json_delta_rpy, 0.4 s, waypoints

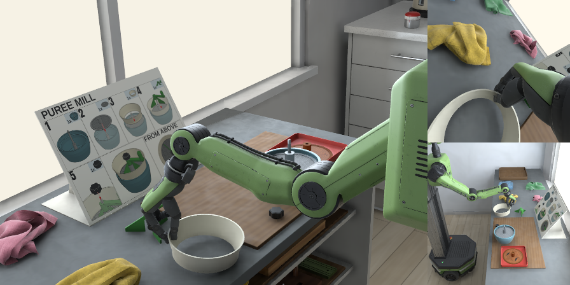R 632 -12 51, -19 -11 -97, 83 51 -22, 0, tips 15 39 123, 23 50 125, 7 50 124, -10 40 60. Base. Camera -189 808 764, 59 -70 -40, -78 -62 -5

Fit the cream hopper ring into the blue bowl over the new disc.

{"arm": {"position": {"x": -2.2, "y": -43.8, "z": 45.9}, "rotation": {"roll": 0.1, "pitch": 0.2, "yaw": -8.5}, "thumb": {"thumb_x": 5.3, "thumb_y": 32.0, "thumb_z": -17.5}, "index": {"index_x": -3.7, "index_y": -16.9, "index_z": -9.2}, "middle": {"middle_x": -2.7, "middle_y": -15.2, "middle_z": -9.4}, "ring": {"ring_x": 0.0, "ring_y": 1.0, "ring_z": -3.9}}}
